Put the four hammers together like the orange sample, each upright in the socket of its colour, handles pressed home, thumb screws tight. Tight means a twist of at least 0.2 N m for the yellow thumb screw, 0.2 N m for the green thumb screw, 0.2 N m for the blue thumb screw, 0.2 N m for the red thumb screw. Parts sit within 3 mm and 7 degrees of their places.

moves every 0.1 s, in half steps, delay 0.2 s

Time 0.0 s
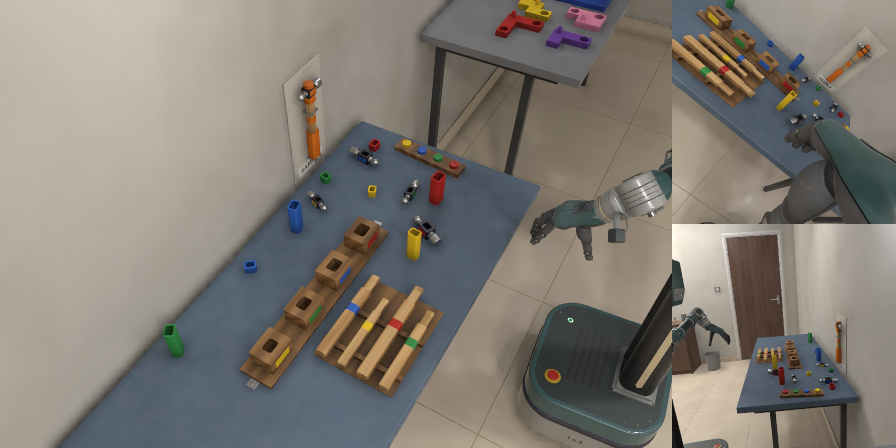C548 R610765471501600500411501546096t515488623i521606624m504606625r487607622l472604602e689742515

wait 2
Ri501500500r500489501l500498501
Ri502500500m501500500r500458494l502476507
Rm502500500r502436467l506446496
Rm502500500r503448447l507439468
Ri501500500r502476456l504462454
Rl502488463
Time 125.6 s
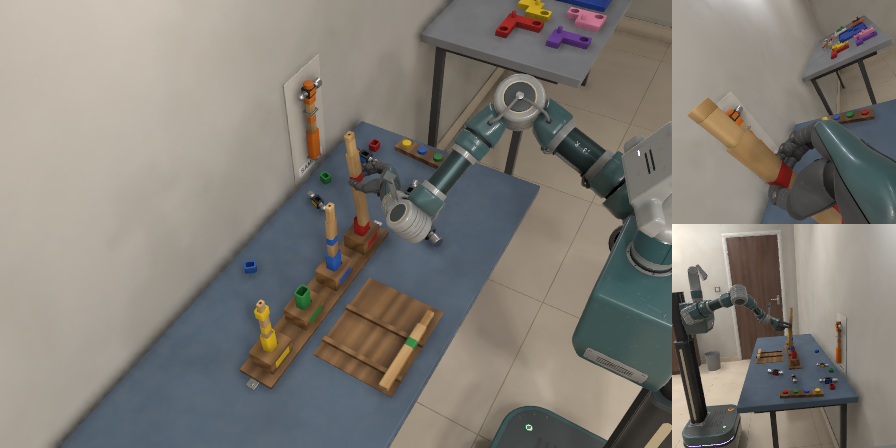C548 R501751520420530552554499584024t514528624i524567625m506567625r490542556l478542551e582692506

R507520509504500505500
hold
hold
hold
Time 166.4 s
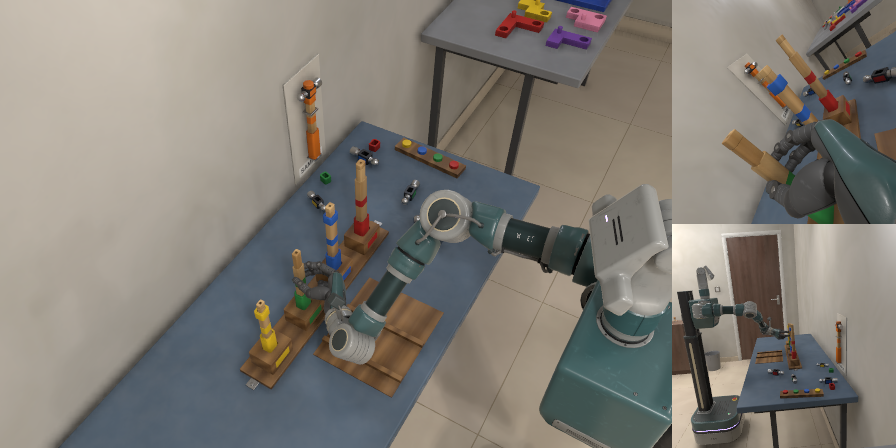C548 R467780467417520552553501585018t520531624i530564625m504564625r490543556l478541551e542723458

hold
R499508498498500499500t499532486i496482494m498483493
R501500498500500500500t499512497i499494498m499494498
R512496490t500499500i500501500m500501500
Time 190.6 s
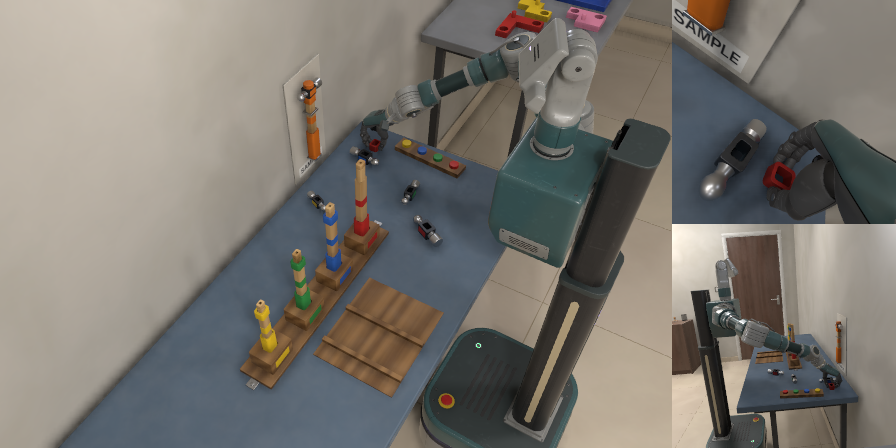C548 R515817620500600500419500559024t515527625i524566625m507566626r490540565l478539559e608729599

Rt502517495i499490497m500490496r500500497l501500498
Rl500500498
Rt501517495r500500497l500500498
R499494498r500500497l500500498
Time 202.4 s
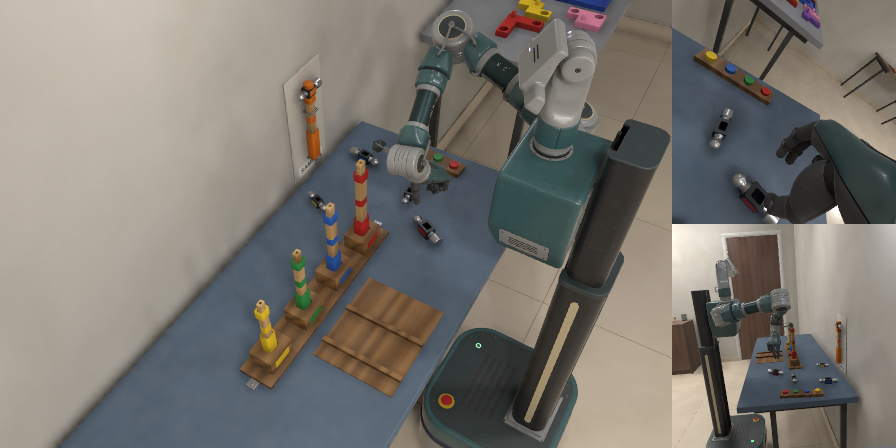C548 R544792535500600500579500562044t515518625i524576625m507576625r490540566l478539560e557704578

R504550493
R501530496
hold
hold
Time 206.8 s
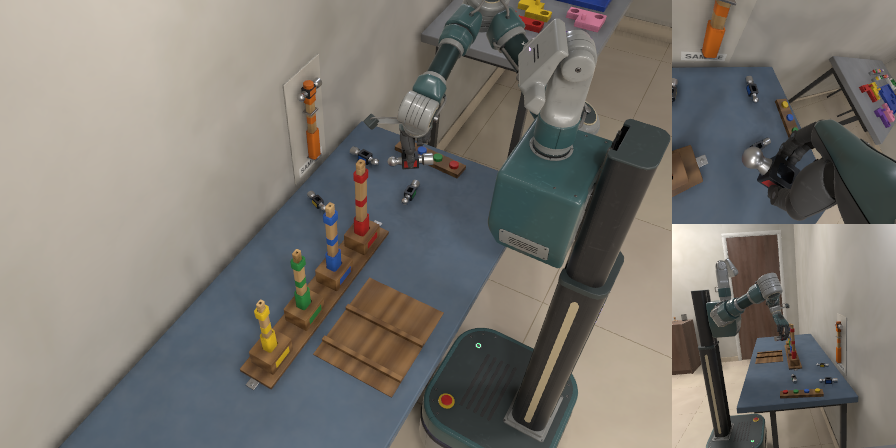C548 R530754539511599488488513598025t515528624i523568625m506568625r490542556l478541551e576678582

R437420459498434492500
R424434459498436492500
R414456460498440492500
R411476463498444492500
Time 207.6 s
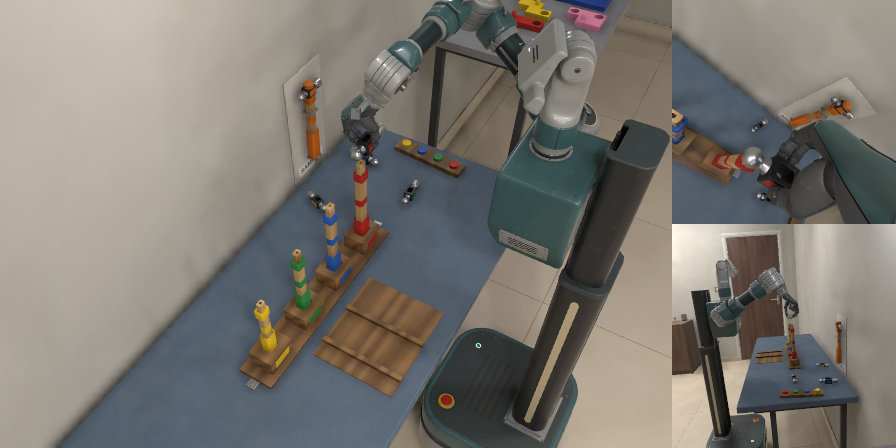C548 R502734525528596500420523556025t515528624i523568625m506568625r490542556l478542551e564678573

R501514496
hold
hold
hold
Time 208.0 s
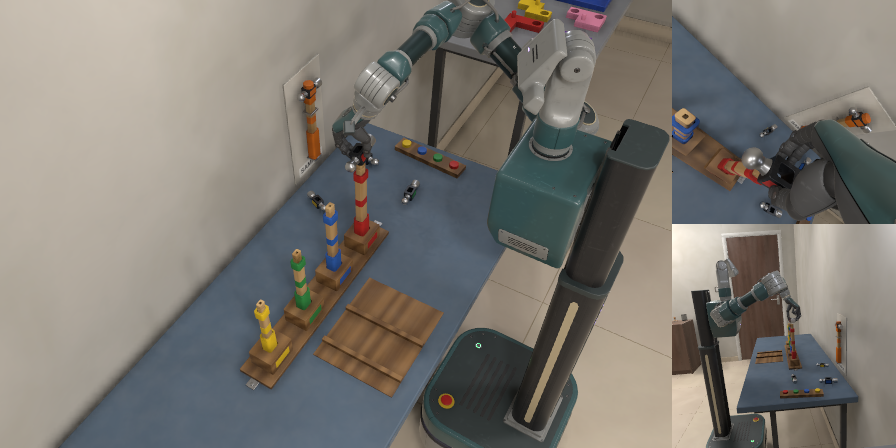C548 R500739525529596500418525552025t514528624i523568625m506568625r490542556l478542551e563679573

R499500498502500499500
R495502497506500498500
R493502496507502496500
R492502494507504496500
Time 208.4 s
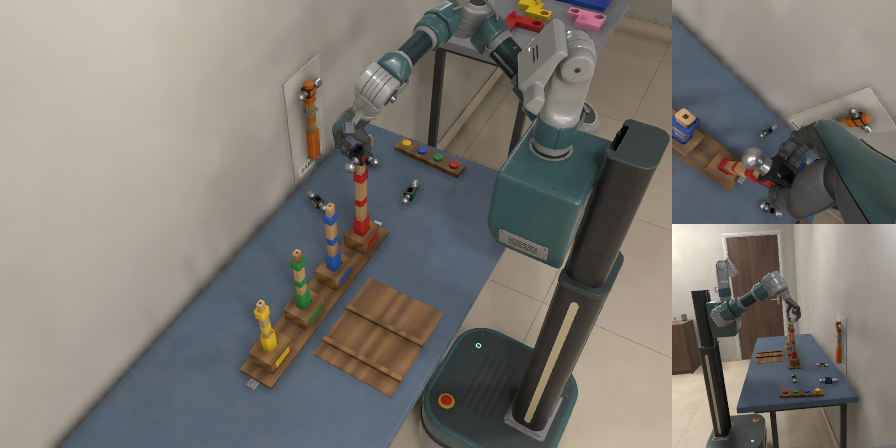C548 R500740525529596501419524553025t514528624i523568625m506568625r490542556l478542551e562679573

R495504495506504498500
R499504496504502499500
R501504498502500499500
R506502498
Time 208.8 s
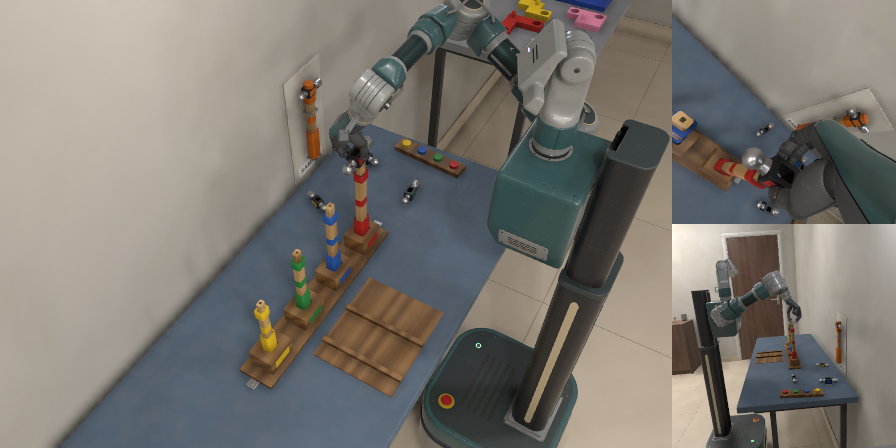C548 R499741524531595504420524555025t514528624i523568625m506568625r490542556l478542551e560679570

R508498498
R508496498
R508496498501500504500m500487495
R508498498499500513500
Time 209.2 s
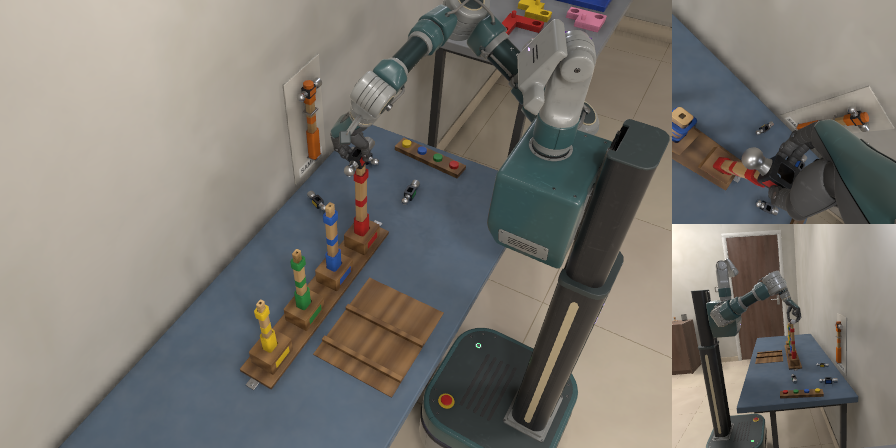C548 R500742525531595504420524555025t514528624i523568625m506568625r490542556l478542551e560679571

R508500498499500519500
R508500498500500521500
R508500498499500519500
R505500496499500519500
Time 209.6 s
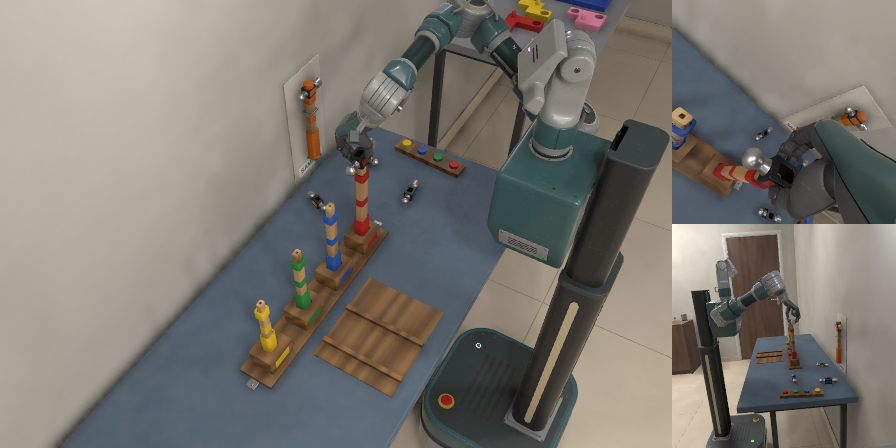C548 R501742525518598504418513555025t514528624i523568625m507568625r490542556l478542551e564679574

R505500496502500520500
R505498496502500520500
R503500497500500515500
R499504498
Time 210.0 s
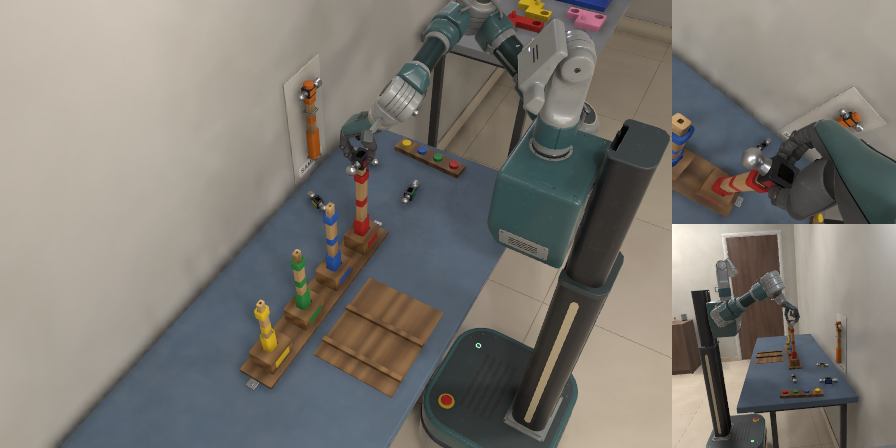C548 R502743525504600504417501555025t514528624i523568625m507568625r490542556l478542551e567679577

R497508497501500502500
R499508496
R501508496
R501506498t503524492
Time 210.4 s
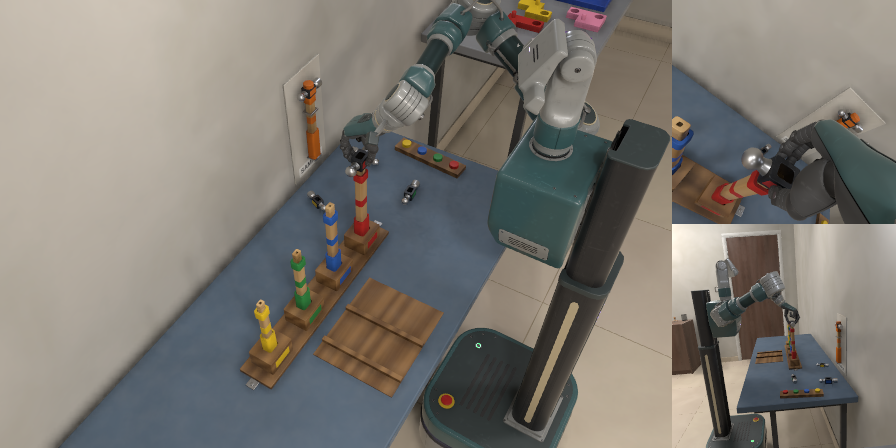C548 R501745525502600503417500555025t514528624i523568625m507568625r490542556l478542551e567680577

R501506498
R501506498
R501508496
R501508496
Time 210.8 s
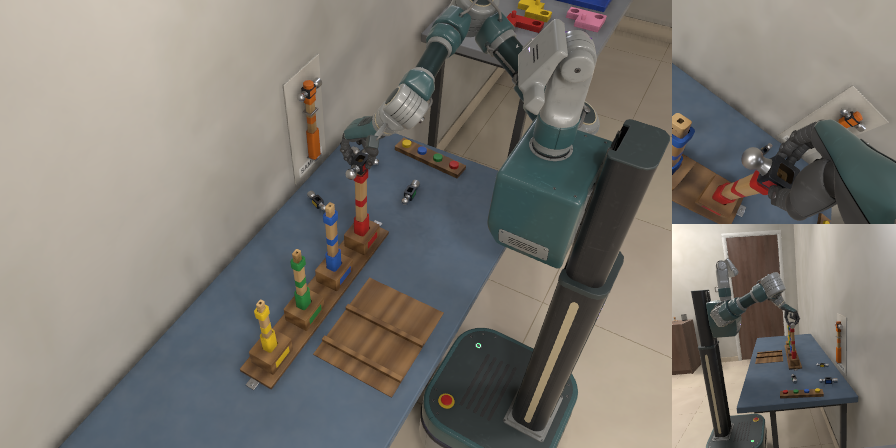C548 R501747525502600503417500555025t514528624i523568625m507568625r490542556l478542551e566681577

R501506498
R501506498
R499508498
R499508498
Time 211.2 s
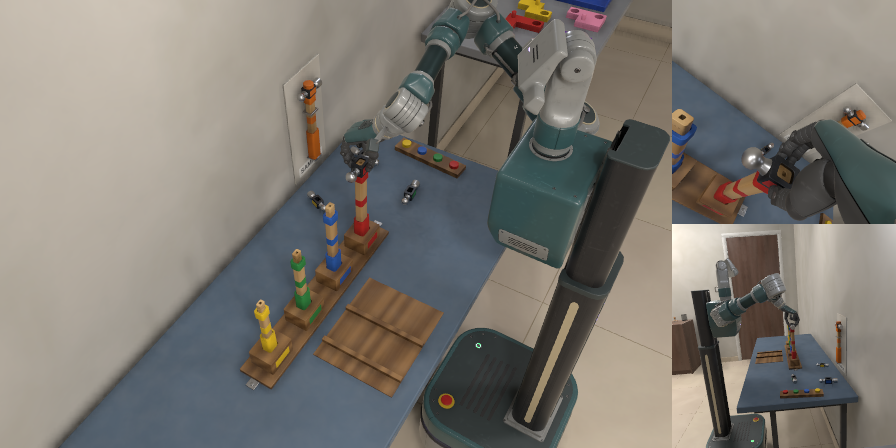C548 R501749525502600503417500555025t514528624i523568625m507568625r490542556l478542551e566682578

R501506498
R501496498
hold
hold
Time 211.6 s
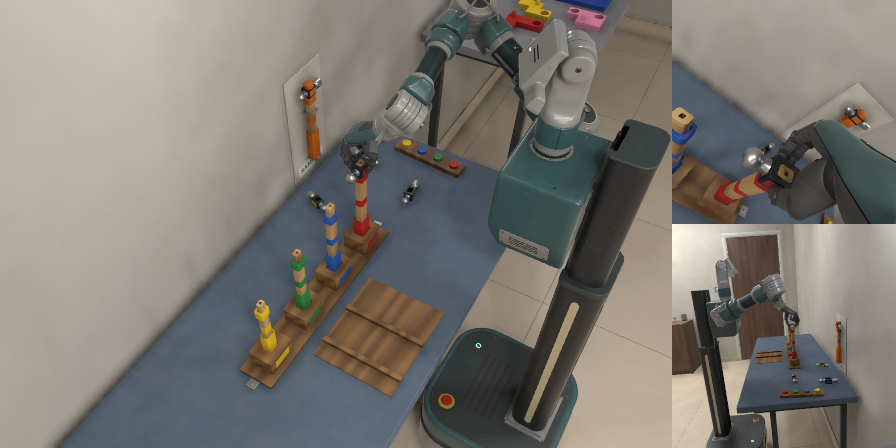C548 R501749525502600503417500555025t514528624i523568625m507568625r490542556l478542551e566683578

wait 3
R501500496t502513497i499493499m500493498
Rt499500500i500499500m500499500
Rt500499500i500501500m500501500
Rt500499500i500502500m500502500
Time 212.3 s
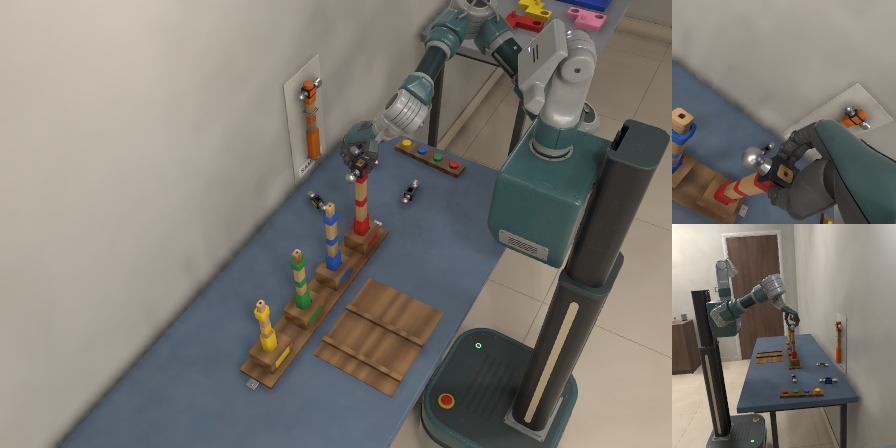C548 R501750525502600504417500555026t515527624i523568625m507568626r490542556l478542551e566683577

Rt500499500i500502500m500502500
Rt500498500i500503500m500503500
Rt500492500i500508500m500507500r500499502l500499501
Rt501493500i500507500m500505500r500498506l501498505
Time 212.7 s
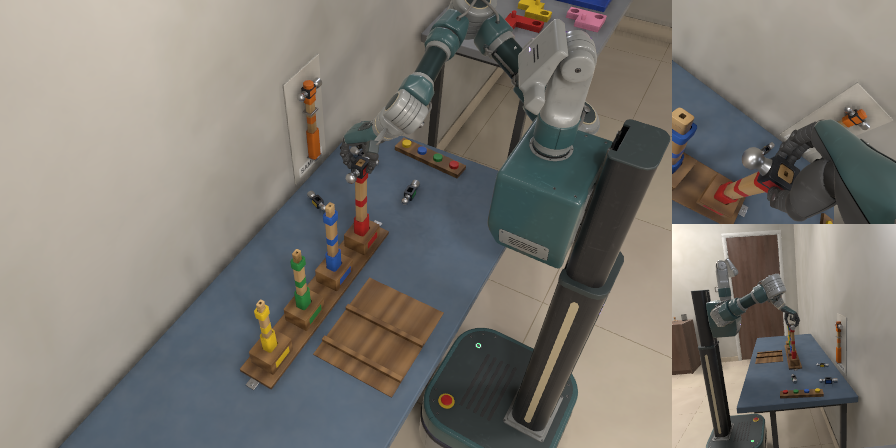C548 R501750525502600504417500555031t514525625i523570625m507571626r490542556l478542551e565683577

Ri500503500l500499504
Rr500499503l500499503
Rr500500502l500500502
Rr500500502
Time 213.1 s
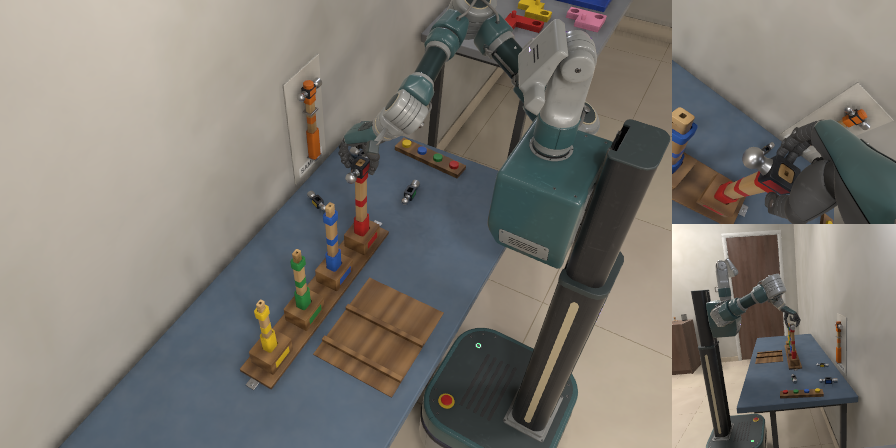C548 R501750525502600504417500555043t515518625i523577625m507576626r490540562l478540555e565683577

R501490498l501500502
R501474498r500500502
R506460507501506502500r500500502l500500502
R517454522501514502500r500500502
R533462545501526502500t500503500i500499500m500498499l500500501
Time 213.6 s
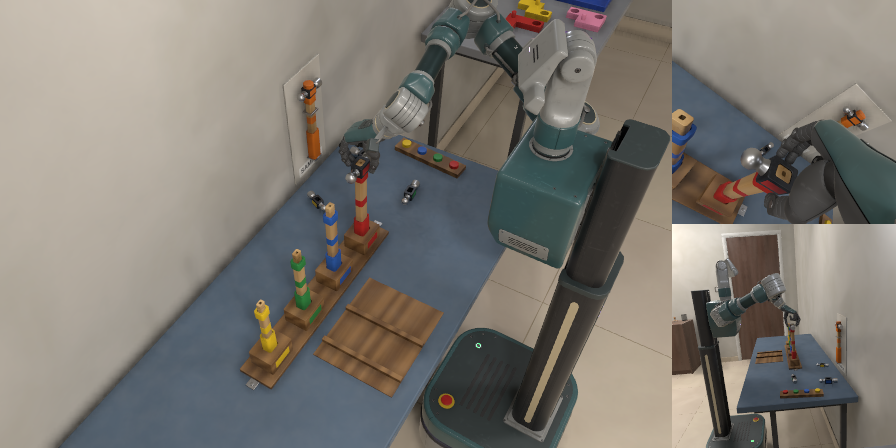C548 R502746525502600504417500556043t515518624i523576625m507576626r490540564l479540558e567681578

R550482569501538502500t500508499i500496500m499495499r500500499l501500500
R559504585500544500500t500502500i500499500m500498500r500500501l501499501
R561526587500548500500t500499500i500499500
R558542581501550502500r500500501e548520532
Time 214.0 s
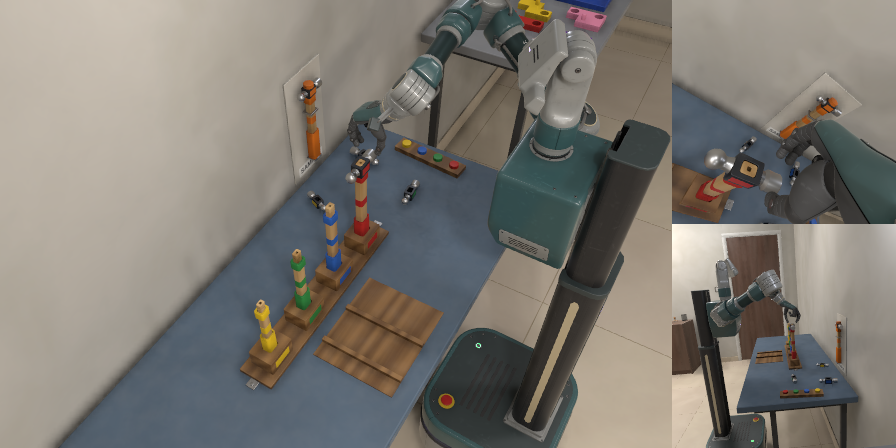C548 R509740536501600503431499572036t515522624i523574625m506573625r490540565l479540559e578679583

R556554576501552502500e542526530
R555562572500552500500e532532526
R556568567500552500500
R557570563502554501500
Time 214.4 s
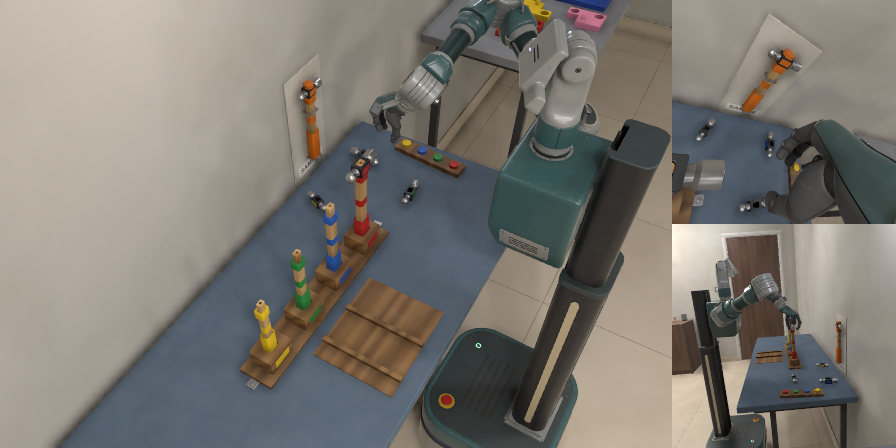C548 R522750554501600502461499592039t515520624i523574625m507573626r490540566l479539560e587685590

R558572561502554501500
R562572558502554499500
R566570557500554500500
R569568554501554502500
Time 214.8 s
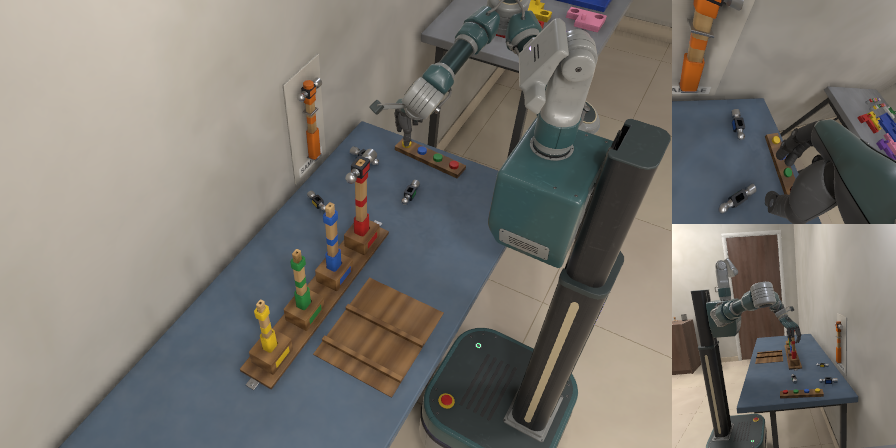C548 R534765568501600502499498600039t515520624i523574625m507573626r490540566l479539560e593694595

R573564552502552501500
R576562549502550499500e551536513
R577562547502550499500
R579562545502548499500
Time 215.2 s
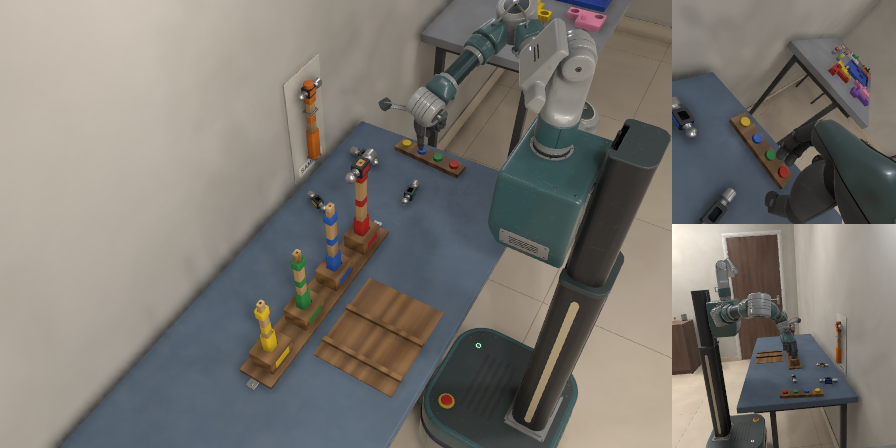C548 R549779580502600502538497593039t515520624i523574625m507573626r490540566l479539560e603704599

R578564543502546501500
R570568536501538502500
R555568526500528500500
R535558515502518499500
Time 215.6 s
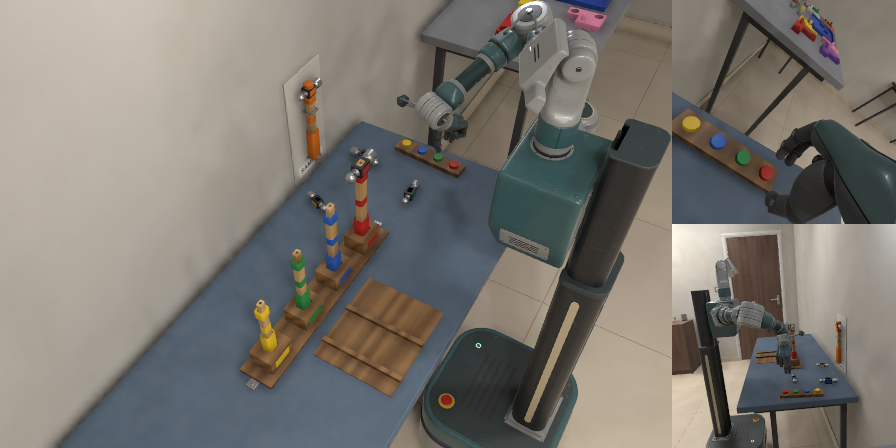C548 R566793590502600503567497574039t515520624i523574625m507573626r490540566l479539560e615712600

R516542506
R504524501
R499510498
hold
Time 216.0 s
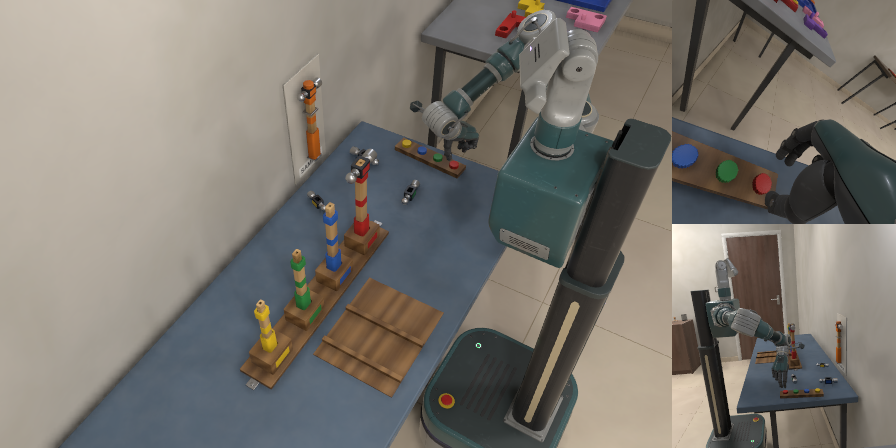C548 R572804593503600503574496567039t515520624i523574625m507573626r490540566l479539560e616716600

hold
hold
R499508496
R497520497
R497530497e477508500
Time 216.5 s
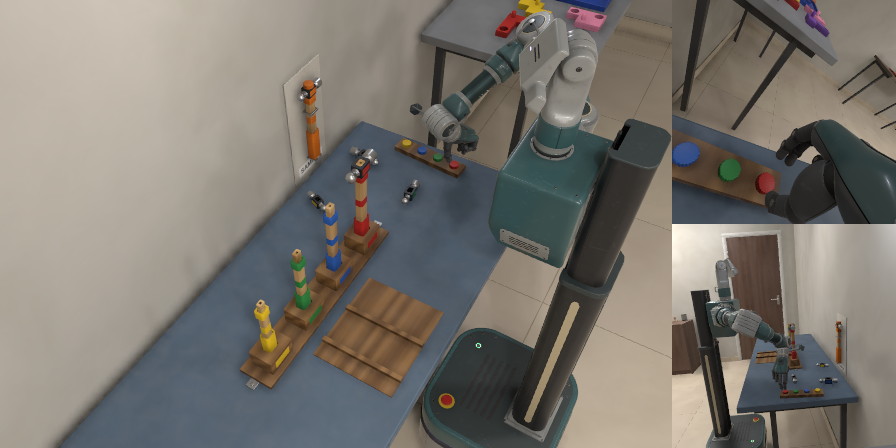C548 R572805593503600503574496567039t515520624i523574625m507573626r490540566l479539560e616716600

R499532496t500503500i500497500m500497500
R499526498t500504499i500498499m500497499l500501499
R499518498t500502500i500498500m500498500
R501508498t500503500i500499500m500498500
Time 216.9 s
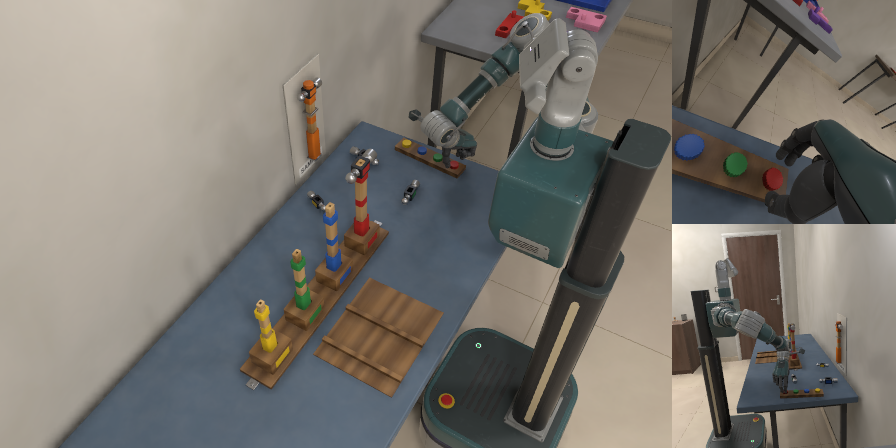C548 R571812593503600503574496567035t515522624i523572625m507571625r490540566l479539560e612718600

Rt500506499i500497500m500497499r500500498l500500499
Rt500501500i500499500m500499500r500499500l500500501
Rt500501500i500498500m500497500r500500501
Rt500502501i500496501m500496501r500500501
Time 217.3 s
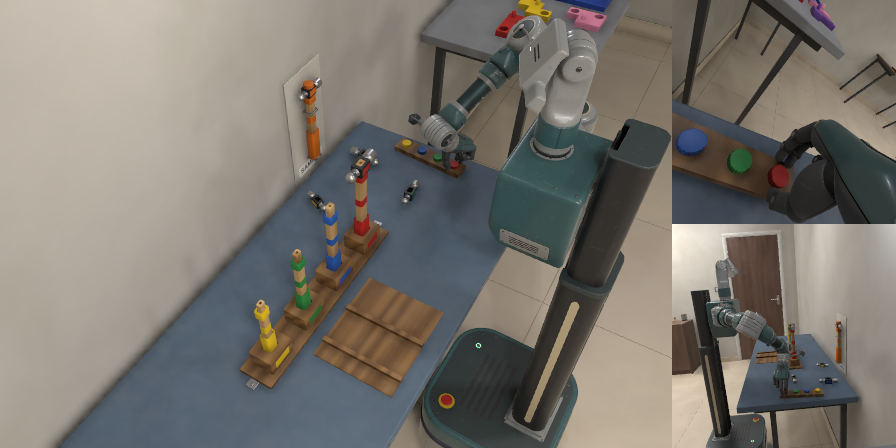C548 R572813593503600503574496567029t515526624i523570625m507569625r490540565l479539559e611719600

Ri500496500m500495500
Rt500504500i500495500m500495500
Rt500505500i500494500m500494500
Rt499500500m500499500
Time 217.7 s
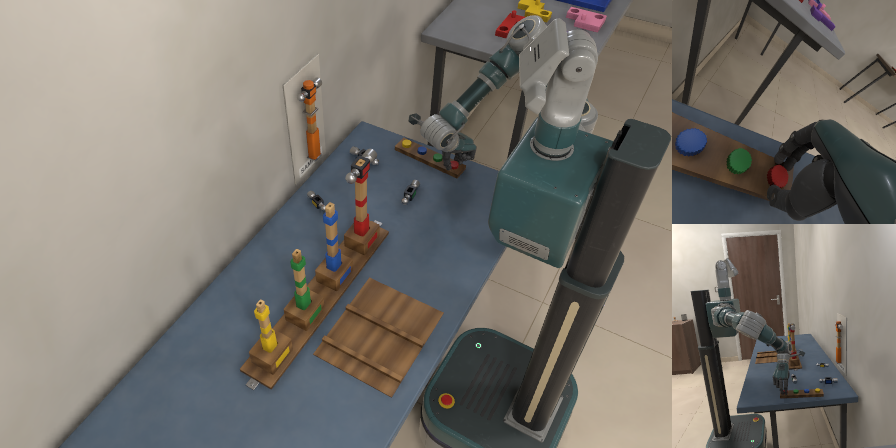C548 R572813593503600503574496567024t515527625i523566626m507565626r490540566l479539560e611719600

hold
Rt500506498i500498499m499496498r500500499l500500499
Rt501512497i500497498m499494498r500500497l500500498
Rt501511497l501500497
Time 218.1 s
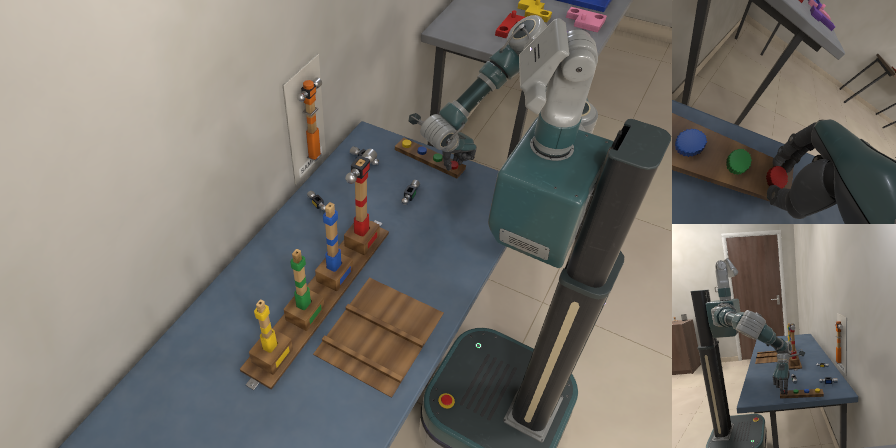C548 R572813593503600503574496567023t515526625i524563626m507564626r490540566l479539560e612719600

Rt501510498i499496499r500500497
Rt501509498r500500497l501501497
Rr500500497
Rr500500497l500500498
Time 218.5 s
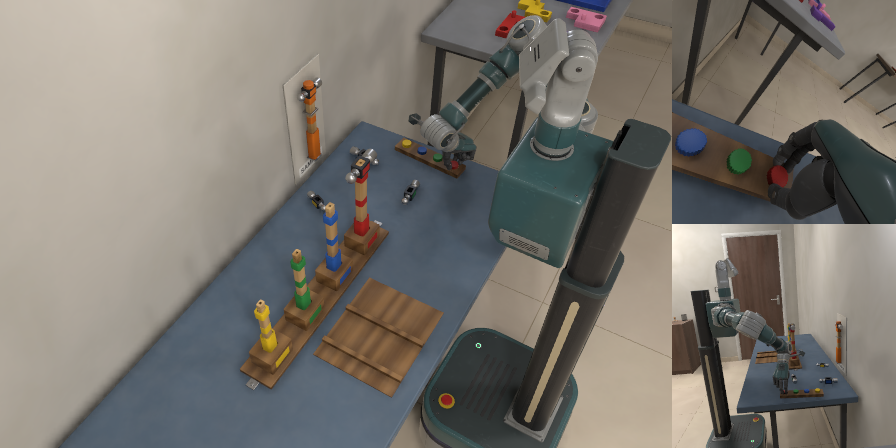C548 R572813593503600503574496567020t515528624i524563625m506563626r490540563l479540557e611719600

Rr500500497l500500498
R499496498
R499484498r500501498l500501498
R497466497
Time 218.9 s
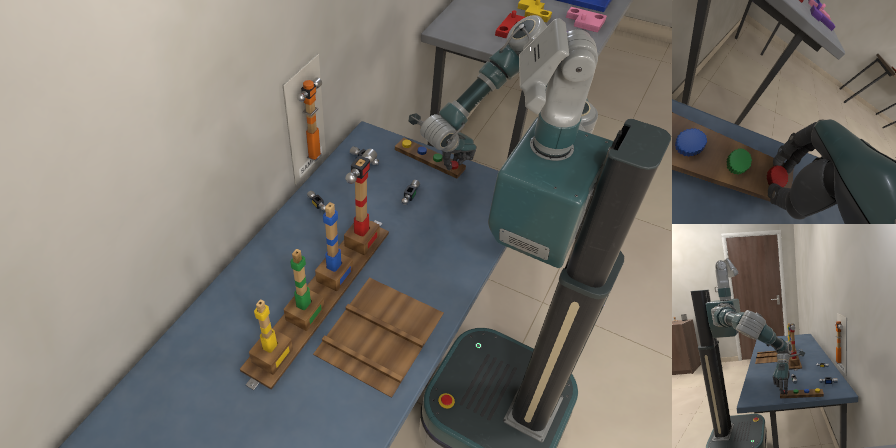C548 R571813593503600503574496567020t515528624i523563626m506563626r490540559l479540554e611719600

R480444489500498500500
R457430481500490500500r500501499l500501499
R436426472499470498500
R422428468501450498500
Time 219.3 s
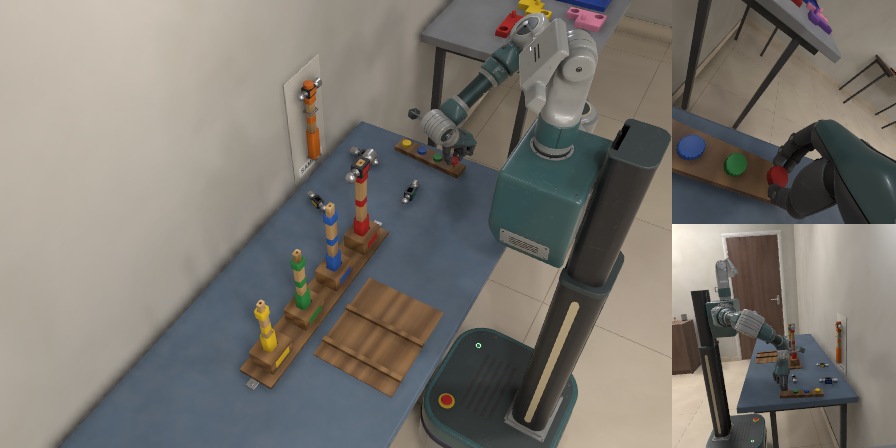C548 R569805592502600503573496568020t515528624i523563626m506563626r490541558l478541553e611715600

R418430465502438499500r499501499l500500499
R418430465500432500500e464454491
R421428464500430500500e472450489
R421428464500428500500
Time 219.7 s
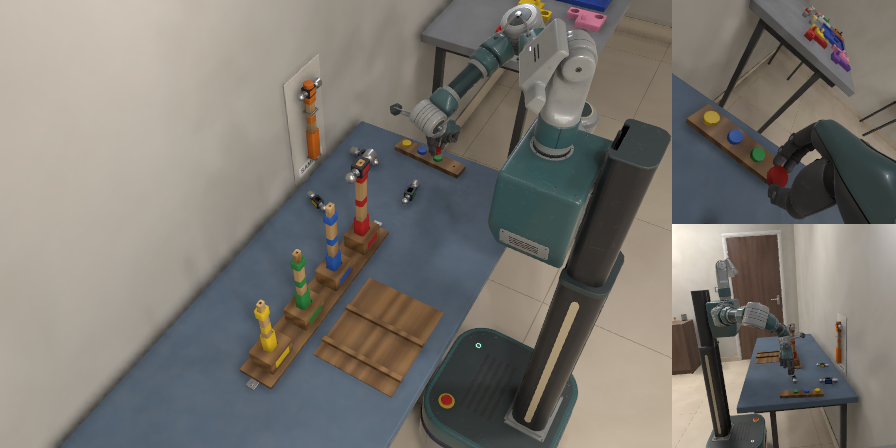C548 R552790585502600504544496590020t515528624i523563626m506563626r490542557l478542552e602706599

R426424465501428502500
R430422465501426502500
R437418466502426499500t501510498i499494498m500494498r500501499
R442416464502426499500t501512497
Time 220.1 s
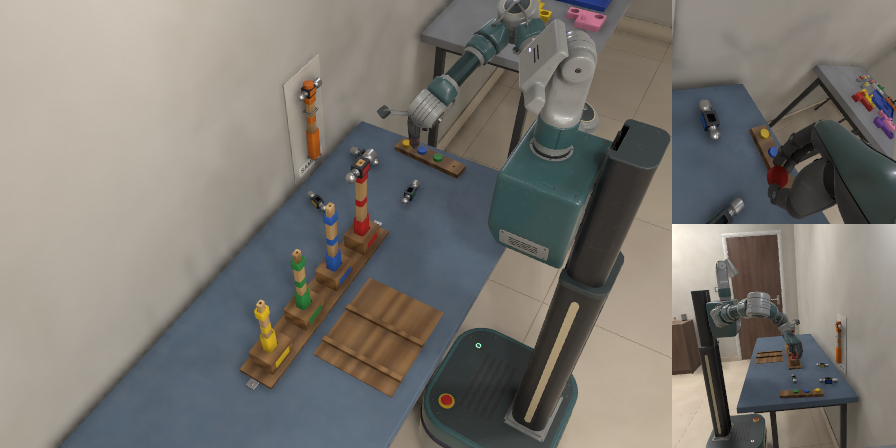C548 R536775578500600504493496600020t515528624i523563626m506563626r490542557l478542551e601697597

R447416459500426500500e536462494
R450416454500426500500t501513497
R452418447500426500500
R456424438500426500500
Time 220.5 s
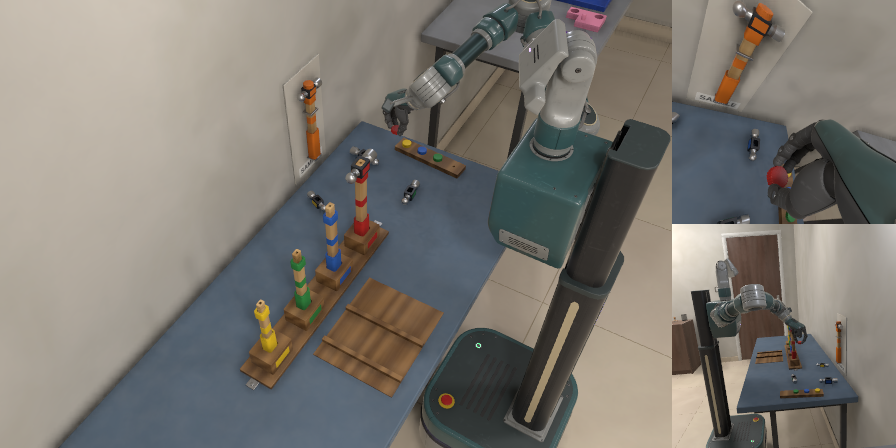C548 R523757571498600503442496582020t515528624i523562625m506563626r490543556l478542551e606689595

R459432426500426500500
R460440416500426500500
R460450407500426500500e476480490
R460458401500428500500
